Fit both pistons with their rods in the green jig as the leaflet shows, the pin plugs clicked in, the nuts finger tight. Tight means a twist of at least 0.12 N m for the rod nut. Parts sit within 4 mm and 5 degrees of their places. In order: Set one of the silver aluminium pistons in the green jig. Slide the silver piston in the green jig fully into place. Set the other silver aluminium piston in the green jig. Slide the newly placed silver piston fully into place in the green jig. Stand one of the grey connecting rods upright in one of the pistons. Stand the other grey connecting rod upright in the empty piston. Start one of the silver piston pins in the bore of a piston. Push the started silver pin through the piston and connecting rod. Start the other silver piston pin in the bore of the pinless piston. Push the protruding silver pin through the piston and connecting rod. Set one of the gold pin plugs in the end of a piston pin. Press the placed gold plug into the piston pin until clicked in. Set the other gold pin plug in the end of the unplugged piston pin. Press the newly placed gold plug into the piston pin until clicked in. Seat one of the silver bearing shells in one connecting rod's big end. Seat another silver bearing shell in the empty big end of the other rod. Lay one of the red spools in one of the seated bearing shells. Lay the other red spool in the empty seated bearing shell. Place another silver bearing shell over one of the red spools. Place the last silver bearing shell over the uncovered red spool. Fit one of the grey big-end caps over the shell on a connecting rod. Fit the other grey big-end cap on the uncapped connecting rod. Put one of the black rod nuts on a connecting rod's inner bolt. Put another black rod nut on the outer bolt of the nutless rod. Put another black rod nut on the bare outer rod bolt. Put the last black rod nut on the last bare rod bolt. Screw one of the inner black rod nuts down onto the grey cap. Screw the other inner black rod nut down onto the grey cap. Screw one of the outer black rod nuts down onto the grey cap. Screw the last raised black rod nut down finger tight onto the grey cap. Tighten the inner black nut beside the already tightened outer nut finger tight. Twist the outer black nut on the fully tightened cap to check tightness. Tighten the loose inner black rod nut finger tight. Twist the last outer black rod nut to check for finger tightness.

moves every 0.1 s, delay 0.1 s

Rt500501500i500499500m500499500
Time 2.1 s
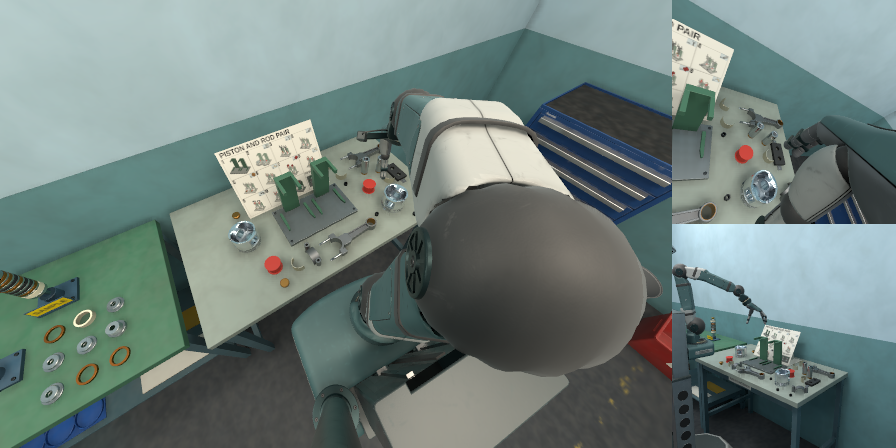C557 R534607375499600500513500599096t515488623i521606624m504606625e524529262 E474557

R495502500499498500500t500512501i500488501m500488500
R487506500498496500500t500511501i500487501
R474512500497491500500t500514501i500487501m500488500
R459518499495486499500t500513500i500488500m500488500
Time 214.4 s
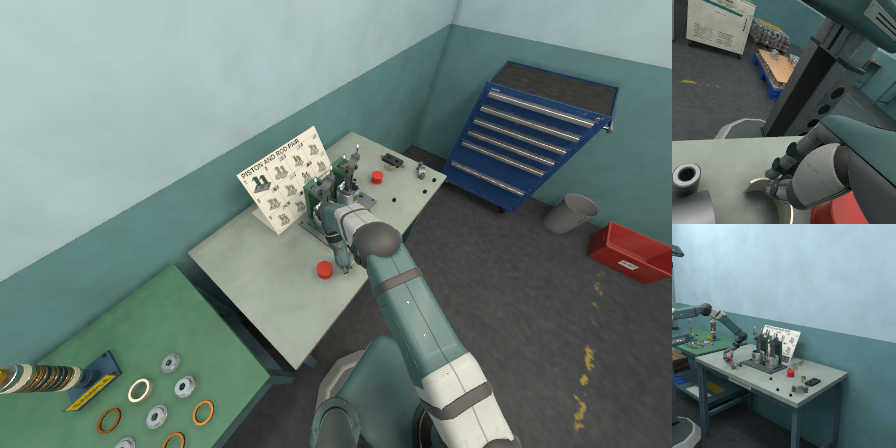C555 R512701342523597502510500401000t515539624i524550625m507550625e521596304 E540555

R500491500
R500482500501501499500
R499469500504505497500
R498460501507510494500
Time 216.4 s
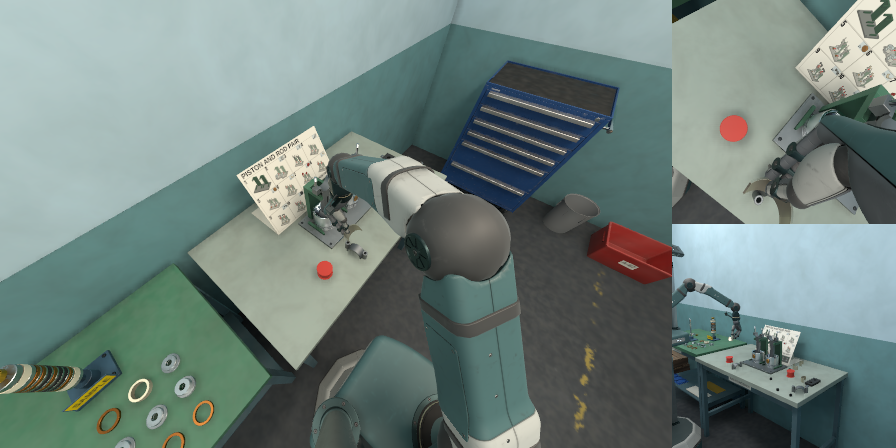C555 R507648352536585462447552567000t515539625i524550626m507551625e535548279 E540555

R502472505510548513500
R502472505510547515500
R502472505510546517500
R503473503509546520500
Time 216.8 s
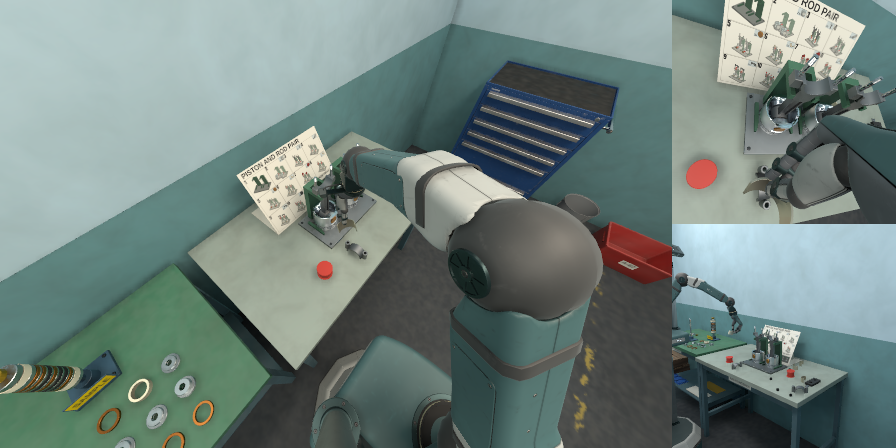C555 R506637354493594466494534594000t515539625i524550626m507551625e540539267 E540555

R502474502509544522500
R502474502508543524500
R502477502507537523500t503513495m499494498
R502481502505531521500
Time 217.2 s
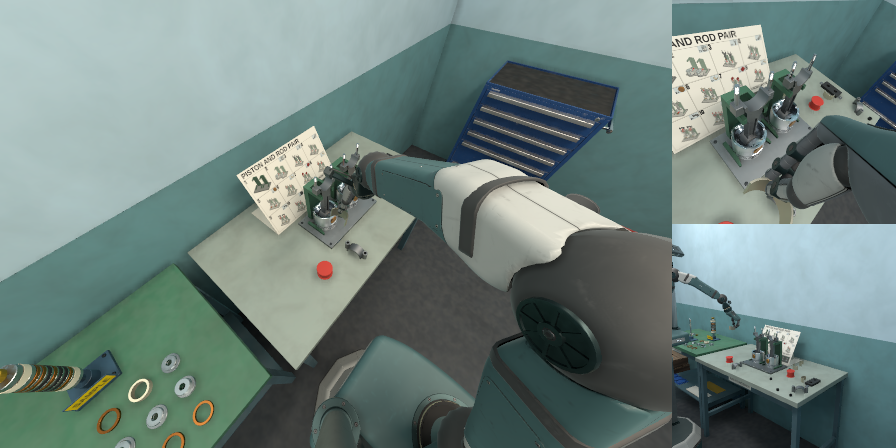C555 R505626356450587495542529586000t515539625i524550626m507551625e545533255 E540555

R501486502504522516500
R500491501503515512500
R500496500501507506500
hold
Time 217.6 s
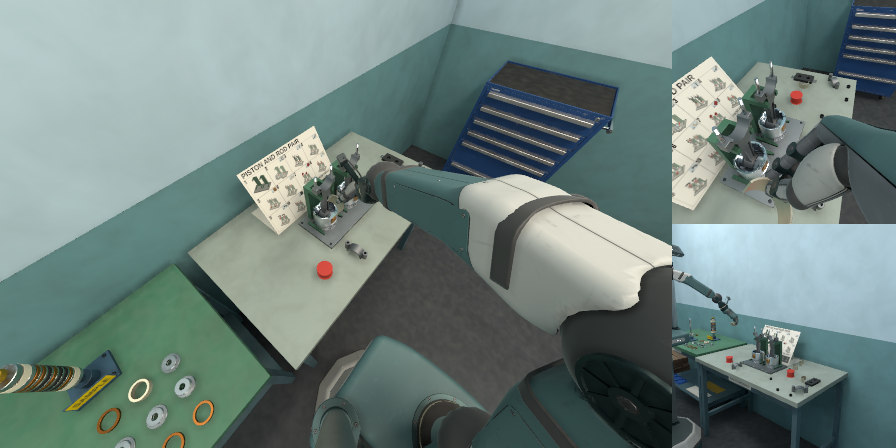C555 R505620358435574516558535573000t516539625i524550626m507550626e546532251 E540555

R500499500500500500500
R500500500
hold
B501500500
B507500500
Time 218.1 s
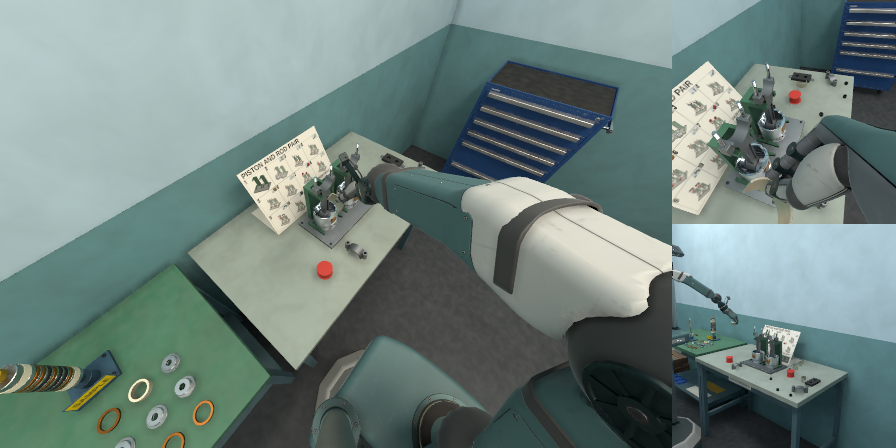C555 R505620358435574517559536573000t516539625i524550626m507550626e546532251 E540555

B519500500
B534500500
B547500500
B557500500
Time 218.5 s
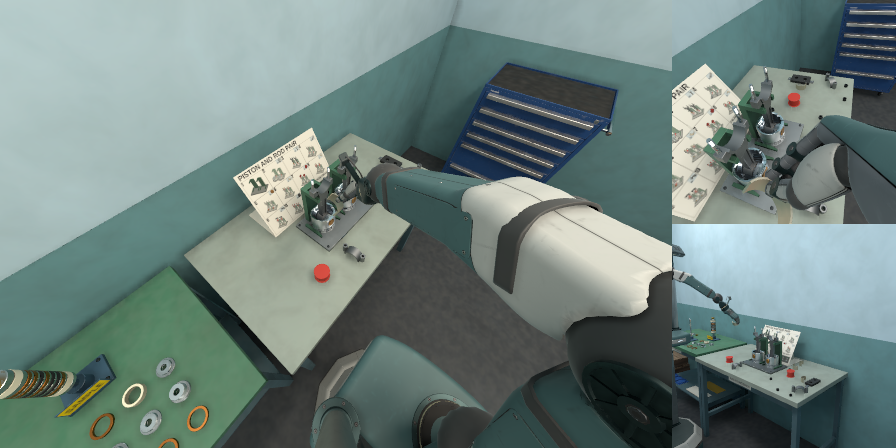C555 R505620358435574517559535573000t516539625i524550626m507550626e548532253 E540555

B563500500
B566500500
B564500500
B560500500
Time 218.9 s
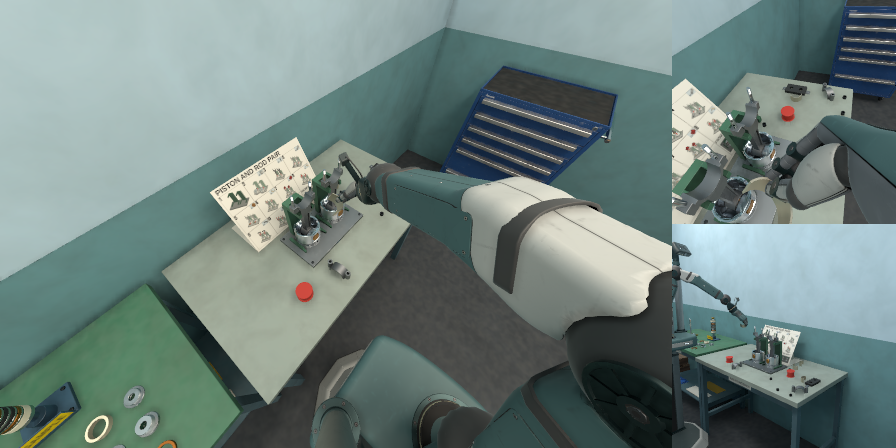C555 R505620358435574516559536573000t516539625i524550626m507550626e548532253 E540555

B552500500
B540500500
B526500500
B512500500
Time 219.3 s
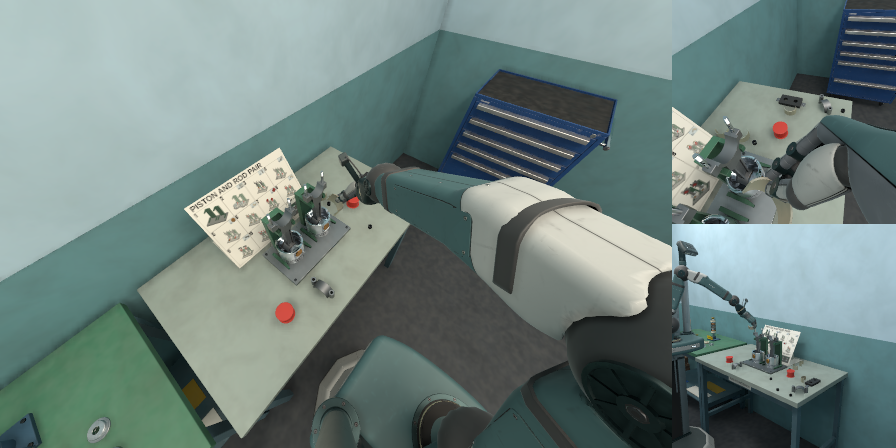C555 R504620357435574516558536573000t516539625i524550626m507550626e546532251 E540555

hold
hold
hold
hold
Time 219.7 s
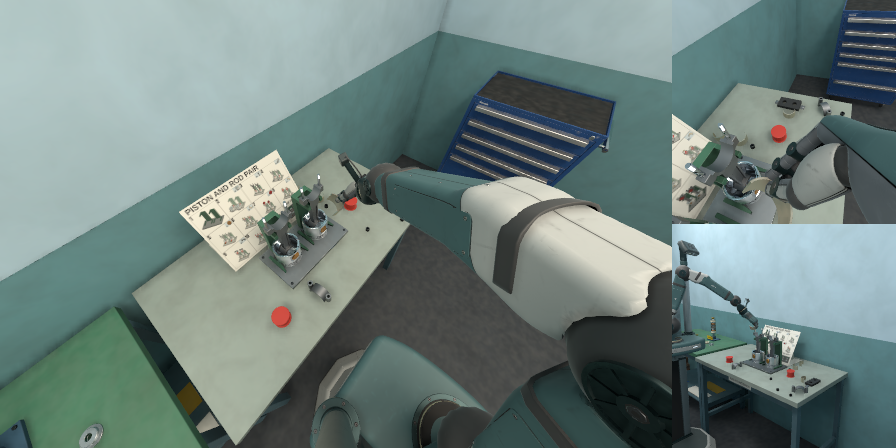C555 R505620358435574516559536573000t516539625i524550626m507550626e546532251 E540555

hold
hold
R499503501501504503500
R499508504501508507500
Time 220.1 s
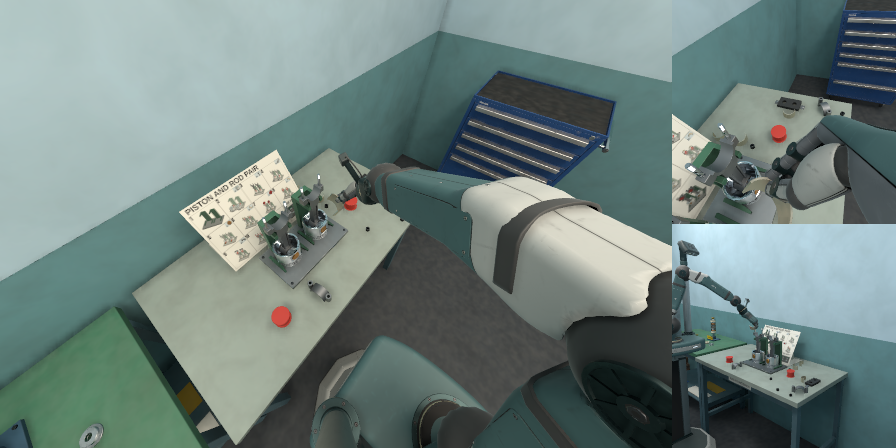C555 R505620358434574517559536573000t516539625i524550626m507550626e546532251 E540555

R497514508502514513500
R495520511503519519500
R493527514504525526500
R492532516504528531500
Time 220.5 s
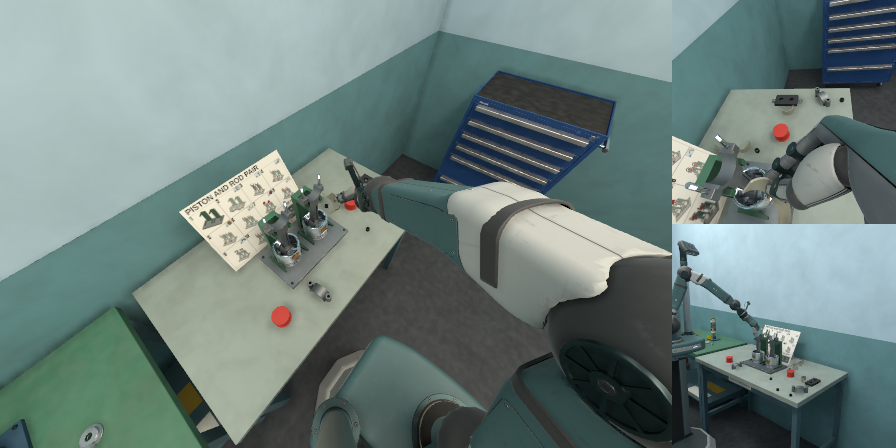C555 R503625361428562531564544563000t516539625i524550626m507550626e545533254 E540555

R491535518504528535500
R490535519503527537500
R490533518502524537500
R490530518502520535500
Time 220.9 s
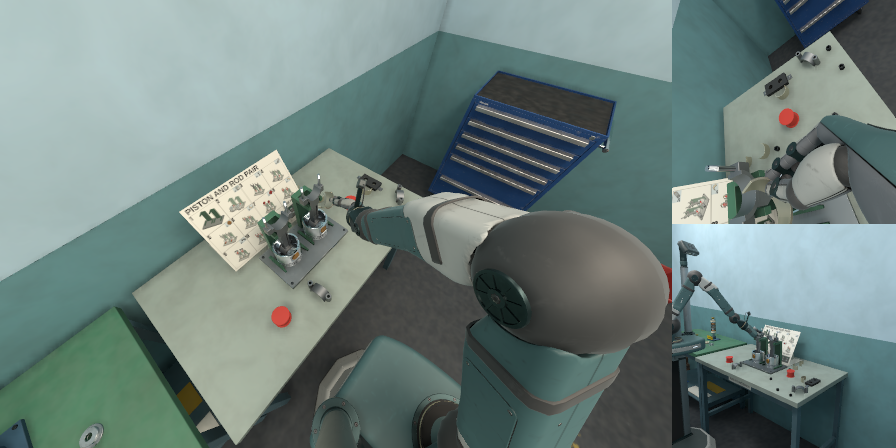C555 R499639371427518565554575539000t516539625i524550626m507550626e537542272 E540555

R488525517501515530500
R487519517500510522500
R486511515499505513500
R487505512
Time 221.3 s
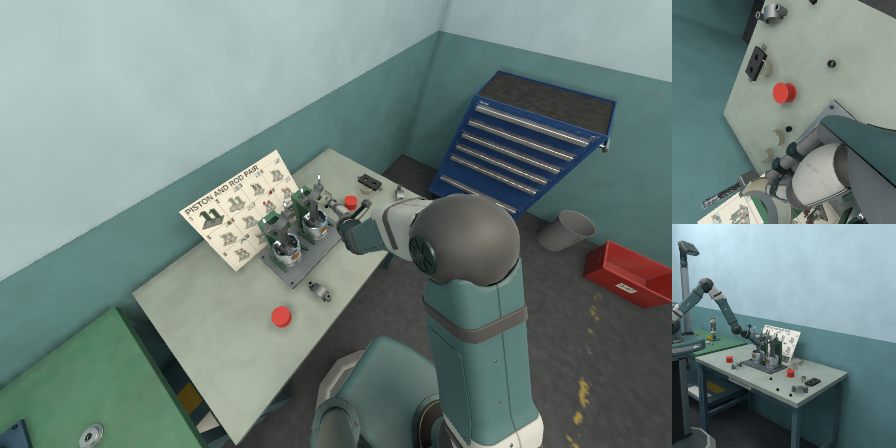C555 R494647378439492579529590532000t516539624i524550626m507550626e531552283 E540555

R492500507500499501500
hold
hold
hold
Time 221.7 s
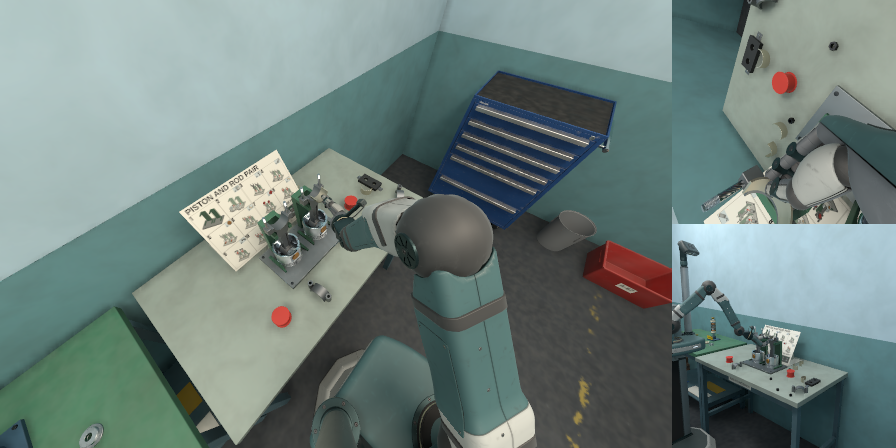C555 R491647381439491578527591532000t516539624i524550626m507550626e530553284 E540555

Ri498494498m499494497
R500500500500500500500
R501500499
hold
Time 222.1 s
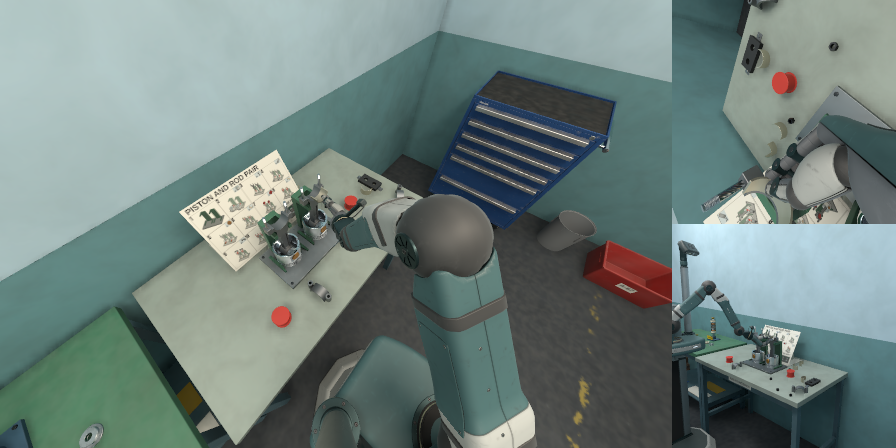C555 R491648381439491578527591532000t516539624i524550626m507550626e530553284 E540555

hold
hold
R496500504499500500500
R492501507499499500500
R490503508498499500500
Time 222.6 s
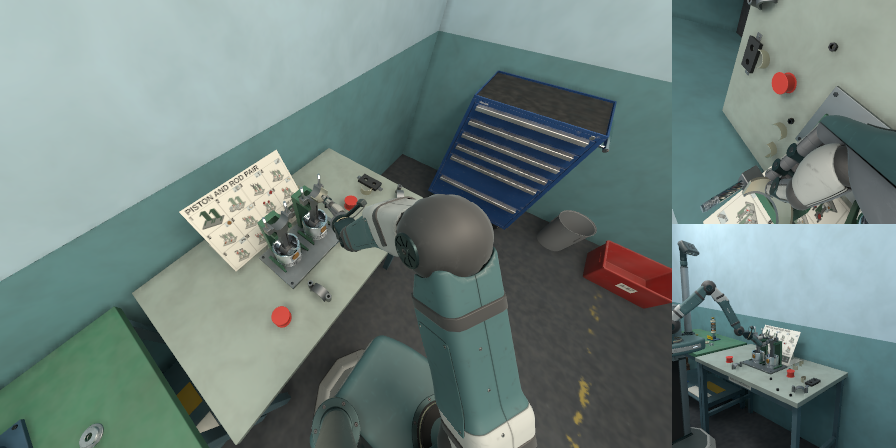C555 R490648382439492578527591531000t516539624i524550626m507550626e530554284 E540555

R491505507
R494507504
R497508502
R499505501496500498500
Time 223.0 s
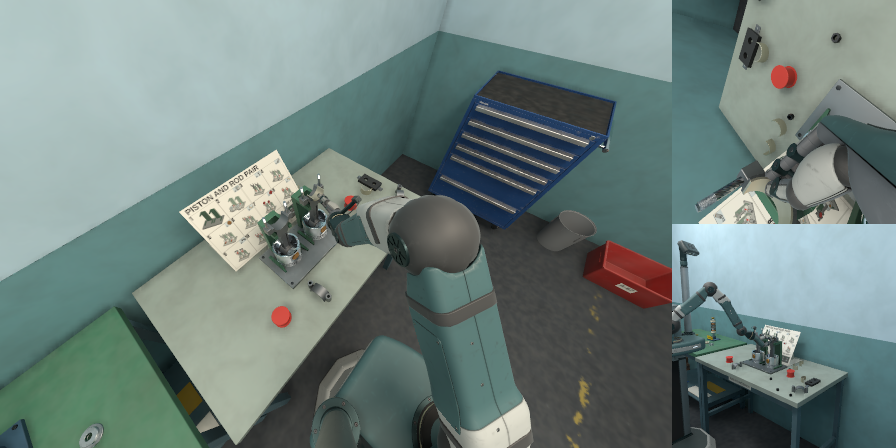C555 R487650384438493578527592530000t516539624i524550626m507550626e528557286 E540555

R500501500493500497500
R500498500489500496500
R499497501486500495500
R499497501484500494500
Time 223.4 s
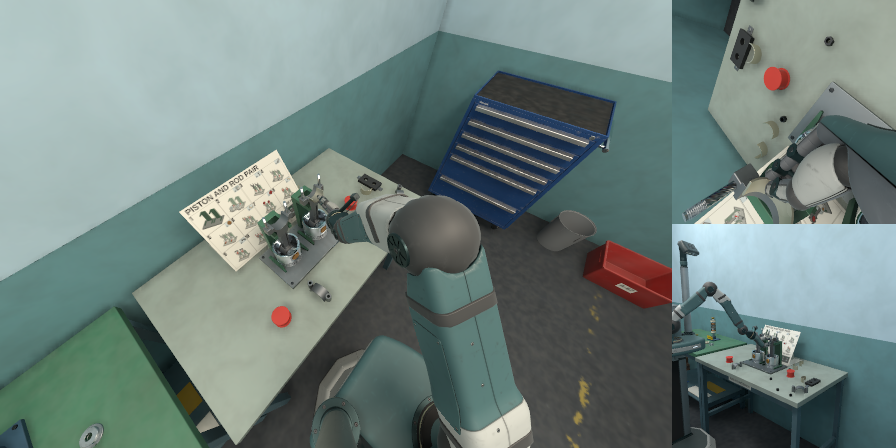C555 R487651384438504578531593519000t516539624i524550626m507550626e529554284 E540555

R500496501484500494500
R500497501484500494500
R499497502485500494500
R499497502486500495500
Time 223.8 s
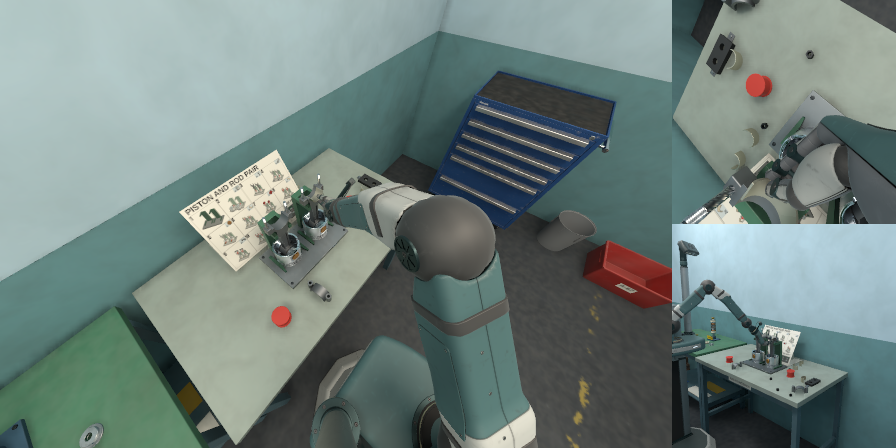C555 R487651384440527575539592498000t516539624i524549625m507551626e530552283 E540555

R500498501488501495500t502510497i499496499m499494497
R500499501493500497500t501503499i500499500m500498499
R500500501497500499500t500499500i500501500m500501500
Rt500497500i500505501m500503500
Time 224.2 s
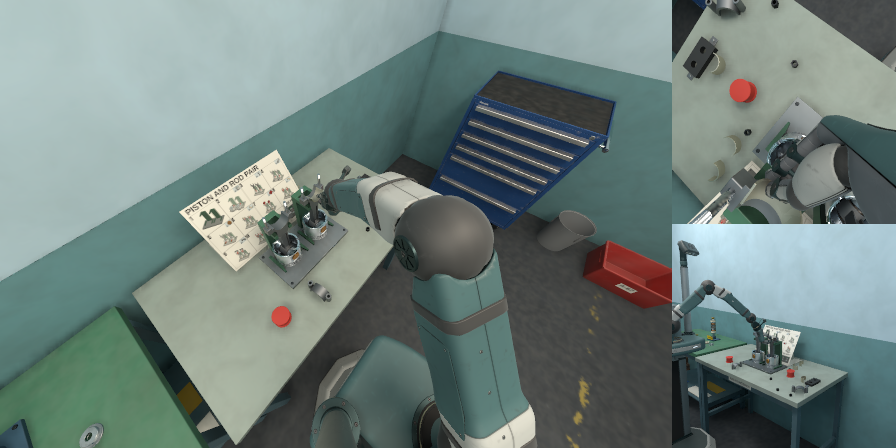C555 R487650385442540571544589486000t515538625i524550626m507552627e530553283 E540555

Rt501495500i500505500m500504499
Rt501486499i500517500m500517499
Rt500488500i500517501m500514499
Rt500495500i500510500m499509500
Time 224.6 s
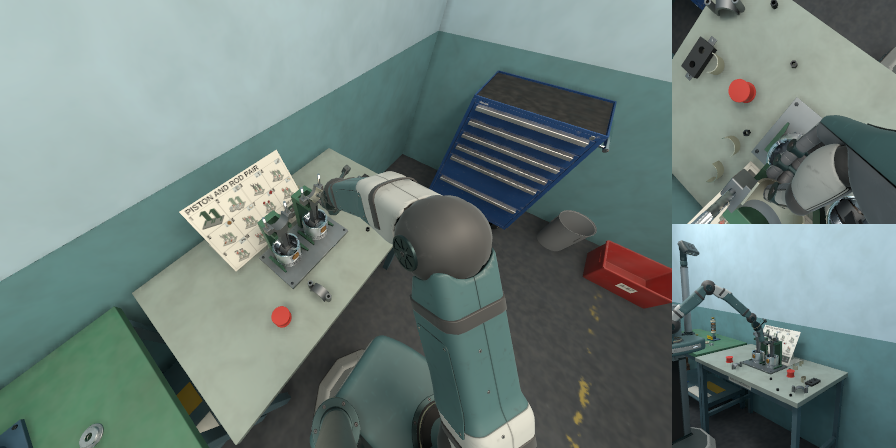C555 R487651385442540571544589486017t516529624i524560626m507562626e530553283 E540555

hold
Rt500502500i500499499m500499500
hold
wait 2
R505501494
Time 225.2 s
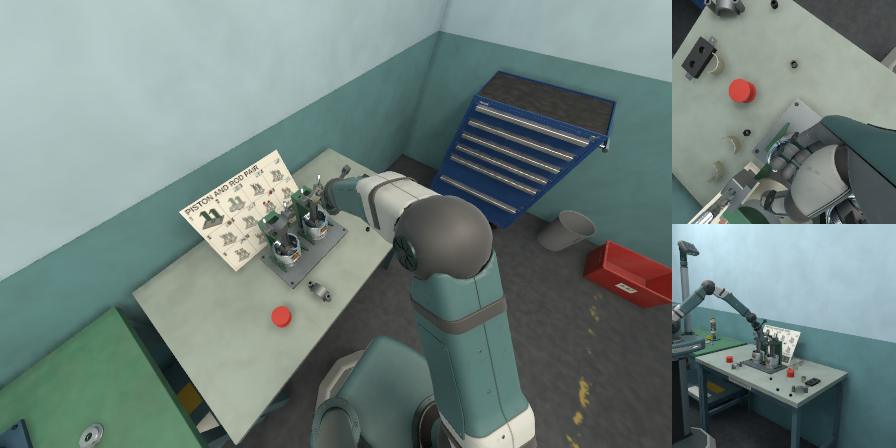C555 R487651385442540571544589486025t515527625i524566625m507567626e530553283 E540555

R510502489500501500500
R512506490
R510509495500501500500
R505511500
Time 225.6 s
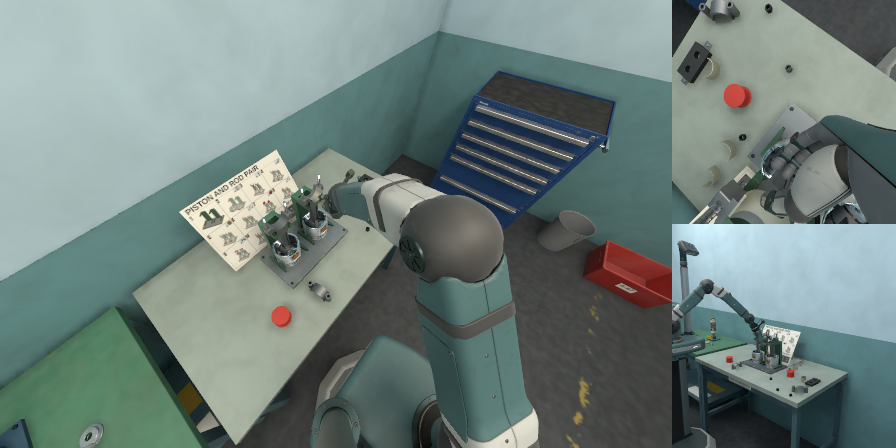C555 R491653382443540571544589485025t515527625i524566625m507567626e531552282 E540555

R500507503
R496502505
R494500505
R494499505
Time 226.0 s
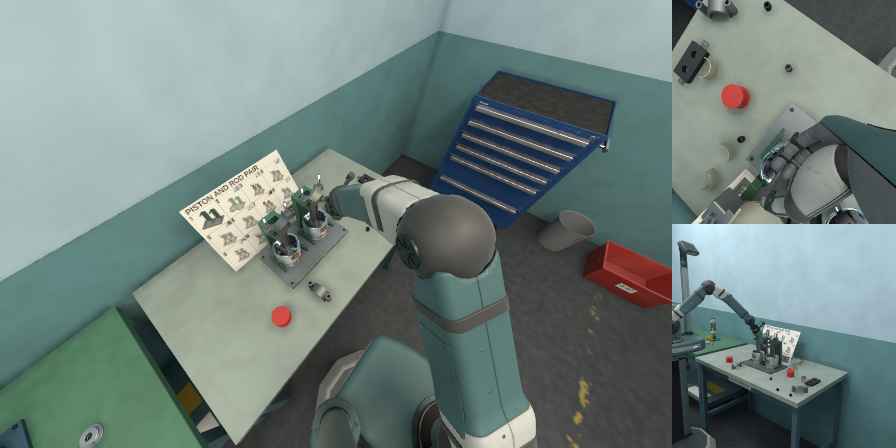C555 R490655383443540571544589485024t515527624i524566625m507567626e530553283 E540555

R494499505500499500500
hold
R499499500
R503499497
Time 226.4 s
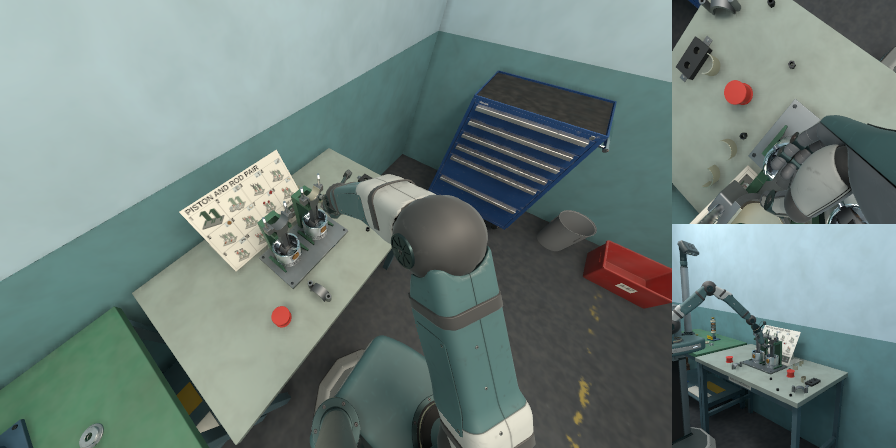C555 R488654384442540571544589486024t516527624i524566625m507567626e530554284 E540555

R507499494500501500500
R510500492
R510500492500501500500
R506500495
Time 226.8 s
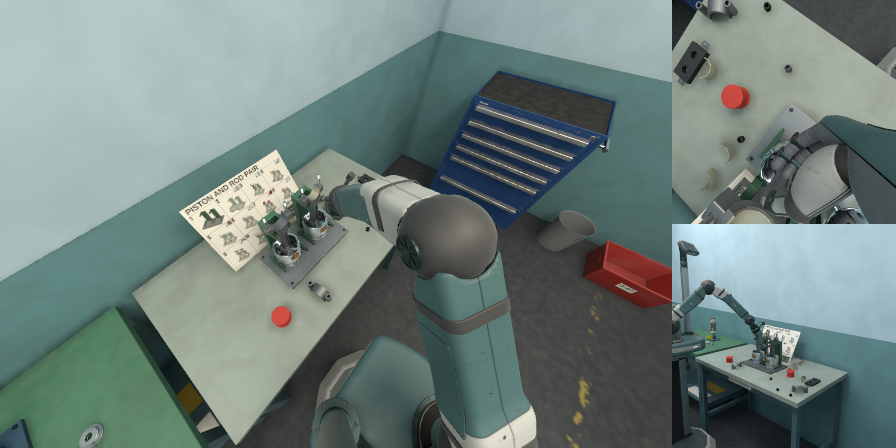C555 R491654381443540572544589485024t516527624i524566625m507567626e531552283 E540555

hold
hold
hold
R506498495500501500500
R512495493501500499500
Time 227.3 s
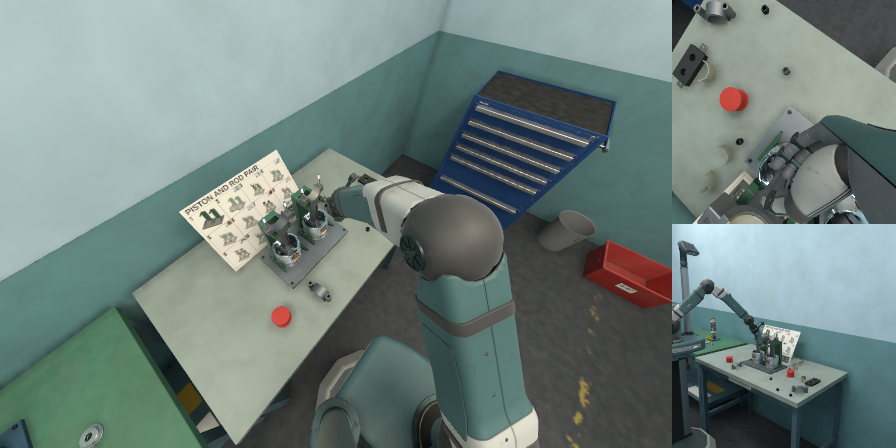C555 R492654381443540572544589485024t516527624i524566625m507567626e532551282 E540555

R520485499503495496500
R524473511505489491500
R528462525507482486500
R529455535509478482500
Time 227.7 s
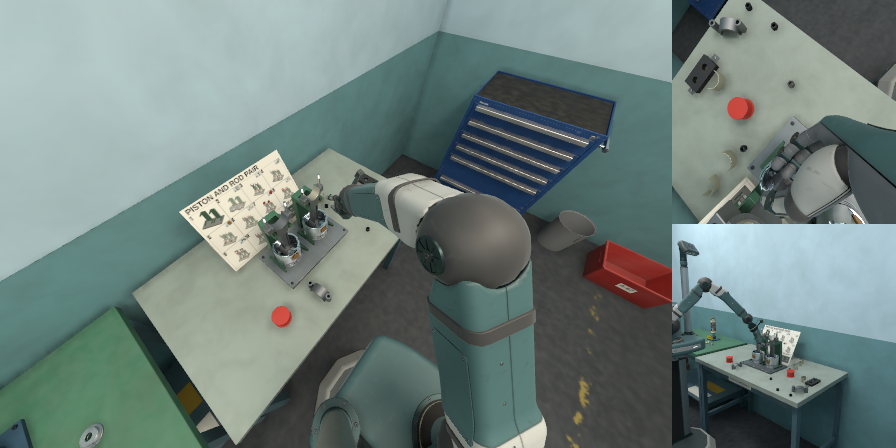C555 R500647382440542568552585494024t516527624i524566625m507567626e537547279 E540555

R529452540510475480500
R529452540509475480500
R526456536508478481500
R522463530507481483500
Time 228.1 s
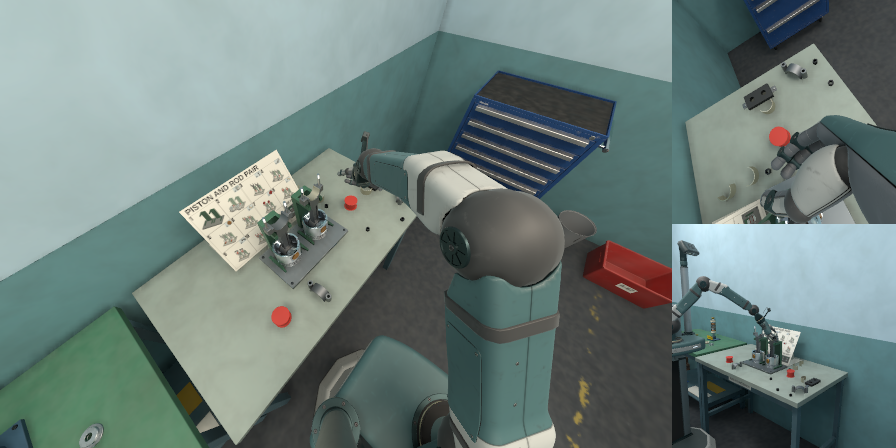C555 R511628397432552552570566525024t516527624i524566625m507567626e542548281 E540555

R516473522505486488500
R511482514503491492500
R506491507502495496500
hold
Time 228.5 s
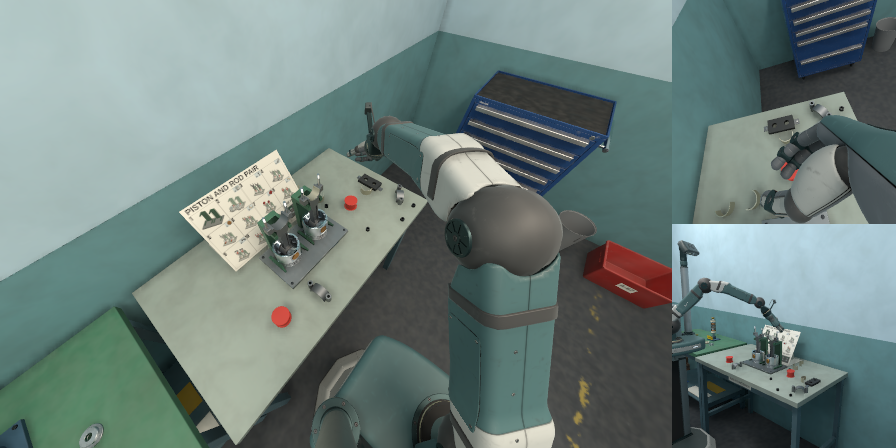C555 R517618405433561542574553542024t516527624i524566625m507567626e544550283 E540555

hold
hold
B501500500
B506500500
